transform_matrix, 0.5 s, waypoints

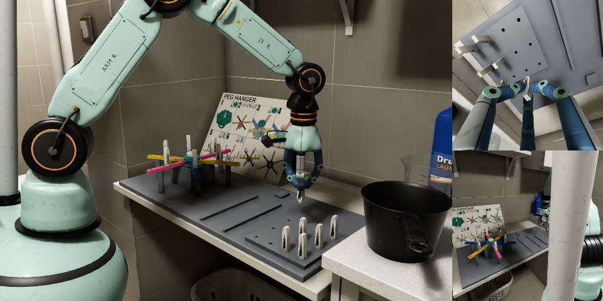R 426 -264 138, 1 0 -100, 85 53 1, 9, tips 0 -12 146, 10 6 145, -11 7 146. Base. Camera -288 -783 479, 65 71 -28, 73 -68 -2
matrix: -0.528 0.849 0.006 0.426 0.849 0.528 0.002 -0.264 -0.002 0.006 -1.000 0.138; gripper: 0.009; thumb: 0.000 -0.012 0.146; index: 0.010 0.006 0.145; middle: -0.011 0.007 0.146
base: 0.000 0.000 0.000

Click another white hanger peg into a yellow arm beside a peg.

matrix: -0.624 0.781 -0.001 0.412 0.781 0.624 0.006 -0.113 0.006 0.003 -1.000 0.226; gripper: 0.000; thumb: 0.000 0.003 0.138; index: -0.005 -0.003 0.135; middle: 0.007 -0.006 0.134
base: -0.001 0.000 0.000
